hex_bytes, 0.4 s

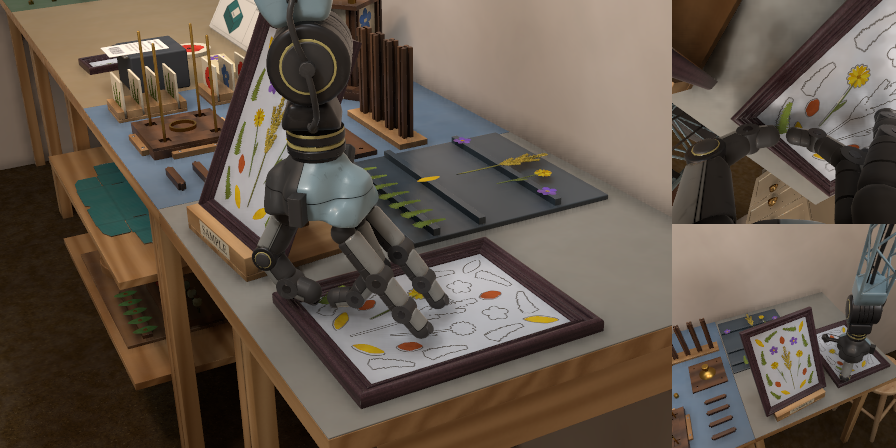R -33 539 917, 1 100 -1, 93 -1 -36, 7, tips 0 -18 157, 30 118 163, 0 13 160, -30 117 163. Camera 560, -2 44 90, 100 4 0

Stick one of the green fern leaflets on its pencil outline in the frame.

7FD7FD843800800800F64800800800800800800800800800800800800
